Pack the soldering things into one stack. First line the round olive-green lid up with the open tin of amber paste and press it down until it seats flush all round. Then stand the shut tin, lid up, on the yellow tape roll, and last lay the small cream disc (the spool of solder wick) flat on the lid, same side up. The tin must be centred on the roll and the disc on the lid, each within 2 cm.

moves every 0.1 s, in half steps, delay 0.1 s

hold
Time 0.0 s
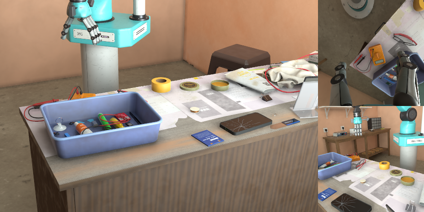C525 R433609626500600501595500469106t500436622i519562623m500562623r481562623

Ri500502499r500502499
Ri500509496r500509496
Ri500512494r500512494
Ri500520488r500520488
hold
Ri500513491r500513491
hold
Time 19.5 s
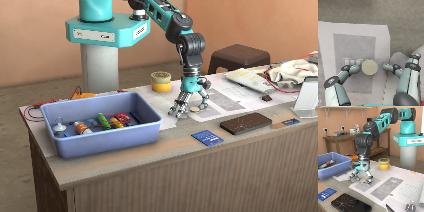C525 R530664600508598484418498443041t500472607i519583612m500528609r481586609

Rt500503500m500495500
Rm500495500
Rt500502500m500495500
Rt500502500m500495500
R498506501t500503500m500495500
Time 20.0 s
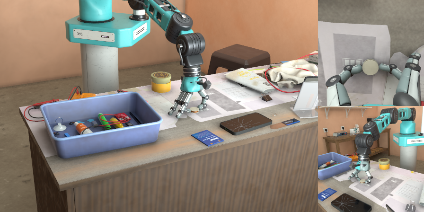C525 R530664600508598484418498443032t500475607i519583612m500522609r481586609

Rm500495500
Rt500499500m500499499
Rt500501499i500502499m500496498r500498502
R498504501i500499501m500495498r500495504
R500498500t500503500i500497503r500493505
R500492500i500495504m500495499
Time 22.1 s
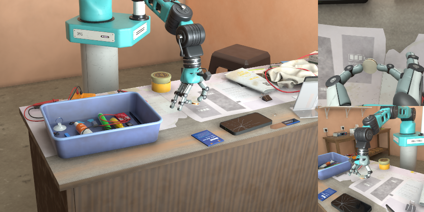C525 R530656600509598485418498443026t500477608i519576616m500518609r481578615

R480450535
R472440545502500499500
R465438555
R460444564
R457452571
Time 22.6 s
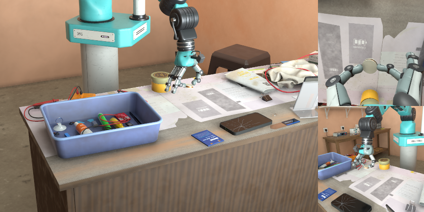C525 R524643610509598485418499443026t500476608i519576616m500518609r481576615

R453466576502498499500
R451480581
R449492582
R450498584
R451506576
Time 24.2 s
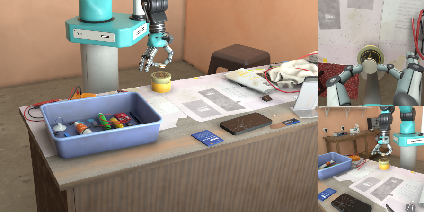C525 R501643647510599486419500441026t500476608i519576616m500518609r481576615

R499530498
R500522500
R500516500
hold
R500506500
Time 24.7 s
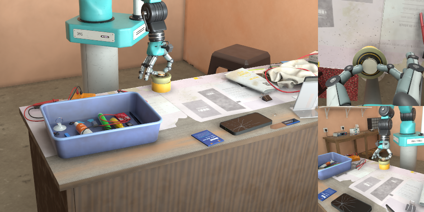C525 R501649647511598486419500441027t500477607i519576616m500518609r481576615

hold
Ri500500501m500495499r500500501
Ri500499501m500496499
Rt500501500i500499500m500499499r500499500
Rt500499500i500500499m500500499r500499500
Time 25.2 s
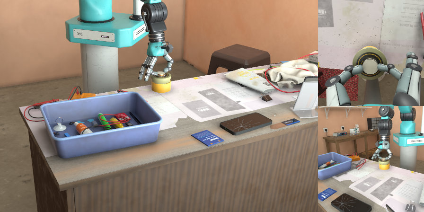C525 R501649647511598486419501441027t500477606i519576616m500519609r481577616

Ri500501499m500501500
Rt500498500
Rt500498500m500501500
Rt500496501m500503500
Rt500492501i500503498m500509500r500504498
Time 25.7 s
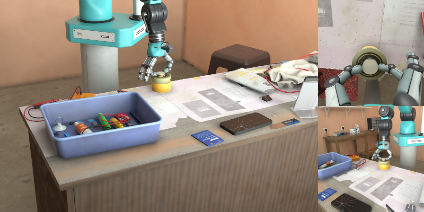C525 R501649647511598486419500441030t500475606i519576616m500521609r481576616

Rt500492502i500506496m500510500r500507496
Rt500495502i500507495m500507500r500508495
Ri500507495m500504500r500506495
Rt500499500i500505496
R500498500r500502498
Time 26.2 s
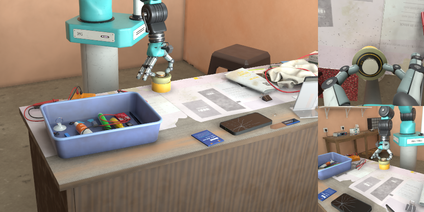C525 R501649647510598486419500441046t500468608i519584611m500530609r481584611

R500488500i500501499r500503497
R500476500i500502498r500503497
R498456501t500497504m500504504r500503497
R495440504t500493508m500507508
R488426516t500491511m500510511
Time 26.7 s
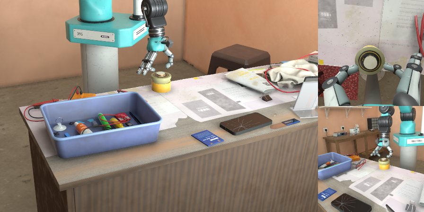C525 R501643647511598486419500441050t500467609i519584610m500532611r481582612

R479424531t500490511m500511510
R468434547t500489508m500511507
R462452556t500489504m500511503
R464468551t500491502
R473478538t500494500
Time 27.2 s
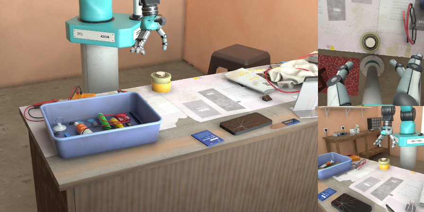C525 R493626657511598486419500441083t500451622i519585610m500549623r481582612

R485490520
hold
Rm500500501
hold
hold
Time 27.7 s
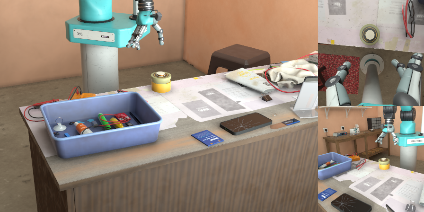C525 R491624661511598486419500441090t500447622i519585610m500552623r481582612

hold
hold
hold
hold
hold
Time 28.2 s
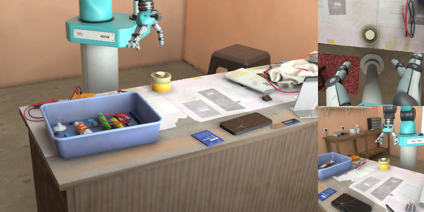C525 R491624661511598486419500441089t500447622i519585610m500551624r481582612

done
